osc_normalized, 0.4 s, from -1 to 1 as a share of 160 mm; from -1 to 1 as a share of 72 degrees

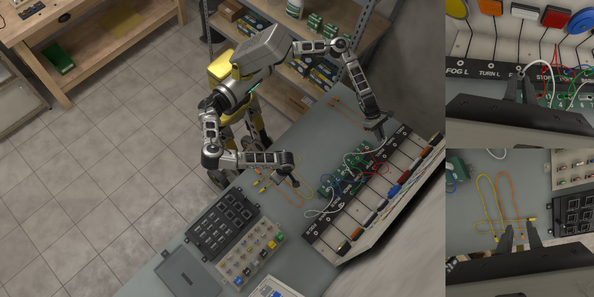R 470 -210 1028, 0 0 -100, 0 -100 0, 28. L 668 309 975, 69 -11 -71, -15 -99 0, 12. Base. Camera 726 -736 2469, -34 29 -89, 71 70 -5

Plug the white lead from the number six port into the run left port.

[0.000, 0.000, 0.000, 0.000, 0.000, 0.000, 0.50, 0.258, -0.035, -0.128, 0.000, -0.002, 0.000, 1.00, 0.000, 0.000, 0.000]
